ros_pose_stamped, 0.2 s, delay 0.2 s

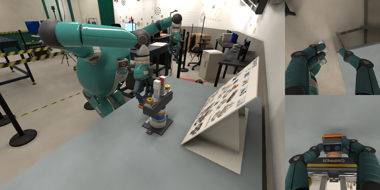R 486 -365 118, 8 -7 -99, 18 98 -5, 40, tips 0 -29 145, 12 28 147, -12 28 146. L 436 299 163, 1 0 -100, 89 -46 1, 32, tips 0 25 146, 12 -24 146, -12 -25 146. Base. Camera 717 -845 433, -39 78 -50, 90 44 -2
right_pose: {position: {x: 0.4860, y: -0.3650, z: 0.1179}, orientation: {x: 0.089, y: 0.995, z: -0.031, w: 0.044}}
right_gripper: {position: 0.0399}
right_thumb: {thumb_x: 0.0000, thumb_y: -0.0288, thumb_z: 0.1449}
right_index: {index_x: 0.0115, index_y: 0.0282, index_z: 0.1466}
right_middle: {middle_x: -0.0115, middle_y: 0.0282, middle_z: 0.1465}
left_pose: {position: {x: 0.4357, y: 0.2987, z: 0.1633}, orientation: {x: 0.855, y: 0.519, z: 0.002, w: 0.003}}
left_gripper: {position: 0.0325}
left_thumb: {thumb_x: 0.0000, thumb_y: 0.0251, thumb_z: 0.1455}
left_index: {index_x: 0.0115, index_y: -0.0244, index_z: 0.1464}
left_middle: {middle_x: -0.0115, middle_y: -0.0246, middle_z: 0.1464}
base: {forward: 0.0000, left: 0.0000, turn_left: 0.000}

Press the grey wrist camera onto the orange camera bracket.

right_pose: {position: {x: 0.4845, y: -0.3628, z: 0.1151}, orientation: {x: 0.088, y: 0.995, z: -0.032, w: 0.044}}
right_gripper: {position: 0.0253}
right_thumb: {thumb_x: 0.0000, thumb_y: -0.0056, thumb_z: 0.1363}
right_index: {index_x: 0.0115, index_y: 0.0087, index_z: 0.1411}
right_middle: {middle_x: -0.0115, middle_y: 0.0096, middle_z: 0.1414}
left_pose: {position: {x: 0.4358, y: 0.2988, z: 0.1632}, orientation: {x: 0.855, y: 0.519, z: 0.002, w: 0.003}}
left_gripper: {position: 0.0332}
left_thumb: {thumb_x: 0.0000, thumb_y: 0.0248, thumb_z: 0.1454}
left_index: {index_x: 0.0115, index_y: -0.0245, index_z: 0.1461}
left_middle: {middle_x: -0.0115, middle_y: -0.0254, middle_z: 0.1466}
